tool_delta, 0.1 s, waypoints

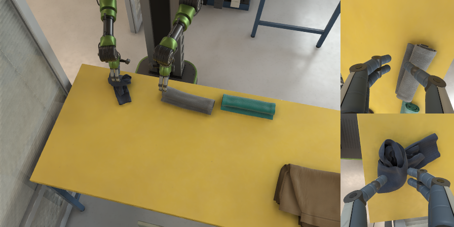R -335 1453 1021, -1 99 -16, -5 -16 -99, 41, tips 0 -30 145, 12 28 147, -12 28 146. L -73 1386 899, -9 93 -36, 22 37 90, 26, tips 0 22 146, 12 -20 147, -12 -21 147. Base. Camera 2328, -3 88 47, 100 3 0

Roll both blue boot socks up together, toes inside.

R502471488490499504499t500500500i500500500m500500500 L500500500500500500499t500500500i500500500m500500500 B500500500
